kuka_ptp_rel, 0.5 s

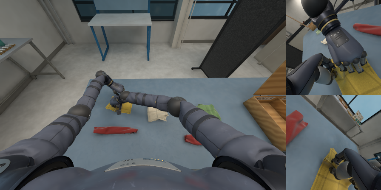R joints 55 -8 -92 55 58 -35 -11, 496 206 32, 12 -2 -99, 23 97 1, 1, tips 16 41 123, 21 57 125, 5 57 125, -13 53 122, -28 55 109. L joints 45 14 -19 44 -121 93 79, 579 190 61, 0 0 -100, 23 97 0, 0, tips 17 -44 122, 20 -59 125, 4 -57 124, -12 -55 122, -28 -57 110. Torso joints 833. Base. Head 0 54. Camera 123 0 715, 58 0 -81, 0 -100 0

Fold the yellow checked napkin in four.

R: PTP_REL {A1 1.45, A2 0.91, A3 1.09, A4 3.17, A5 0.77, A6 -2.93, A7 1.27}
R: GRIP(0.0)
